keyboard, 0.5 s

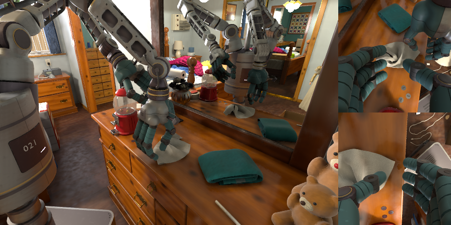R -60 480 660, -7 100 -5, -75 -8 -65, 39, tips 0 -35 232, 37 32 234, 0 32 234, -37 32 234. L -99 321 852, 62 67 -41, -55 0 -83, 38, tips 0 35 232, 37 -32 234, 0 -32 234, -37 -32 234. Camera 562, 0 42 91, 100 1 0

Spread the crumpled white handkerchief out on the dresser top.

R> d6 f21 w6 j1 z17 thumb 0 -8 0 index 0 9 0 middle 0 9 0 ring 0 8 0
